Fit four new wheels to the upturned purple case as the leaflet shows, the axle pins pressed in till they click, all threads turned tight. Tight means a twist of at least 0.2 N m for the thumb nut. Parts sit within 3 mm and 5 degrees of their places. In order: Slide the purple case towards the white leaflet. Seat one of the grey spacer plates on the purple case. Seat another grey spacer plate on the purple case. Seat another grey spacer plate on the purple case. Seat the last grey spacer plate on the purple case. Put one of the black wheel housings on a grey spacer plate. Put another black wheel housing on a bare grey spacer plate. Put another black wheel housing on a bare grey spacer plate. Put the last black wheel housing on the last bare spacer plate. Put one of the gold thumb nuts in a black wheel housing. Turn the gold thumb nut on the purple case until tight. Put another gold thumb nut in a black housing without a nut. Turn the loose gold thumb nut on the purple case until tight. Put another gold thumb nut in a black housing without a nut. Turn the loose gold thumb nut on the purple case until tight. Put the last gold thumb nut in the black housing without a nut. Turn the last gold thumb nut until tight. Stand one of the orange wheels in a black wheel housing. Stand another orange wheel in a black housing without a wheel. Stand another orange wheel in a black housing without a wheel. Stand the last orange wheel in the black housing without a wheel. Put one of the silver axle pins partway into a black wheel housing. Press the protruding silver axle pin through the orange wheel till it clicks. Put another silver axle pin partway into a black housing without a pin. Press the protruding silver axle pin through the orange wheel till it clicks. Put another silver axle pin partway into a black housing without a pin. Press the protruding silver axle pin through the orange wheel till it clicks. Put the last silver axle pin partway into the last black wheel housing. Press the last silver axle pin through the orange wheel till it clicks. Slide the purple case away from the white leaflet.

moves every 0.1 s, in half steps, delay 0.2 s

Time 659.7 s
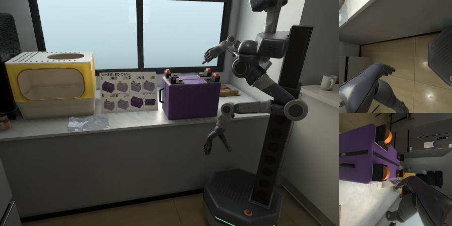C524 R577590700450573546432500427044t515506624i515587626m506544574r490540566l479539559e681588677 L572670512525586455579456458096t515512623i521394624m504394625r487393622l472396602e643595483

R532512581502558501500e522498488
R540514583502558501500
R546516585503558499500
R554518585501560498500
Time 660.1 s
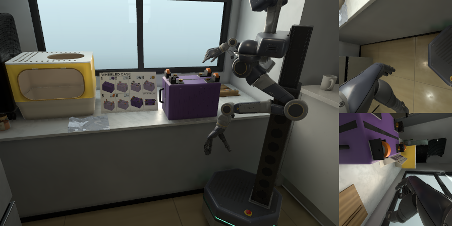C524 R584593718474572564407499463044t515506624i515587626m506544574r490540566l479539559e686588675 L572670512525586455579456458096t515512623i521394624m504394625r487393622l472396602e643595483

R558522585501560498500
R565524585503560499500e502506497
R570526581503560499500
R574530578501560498500
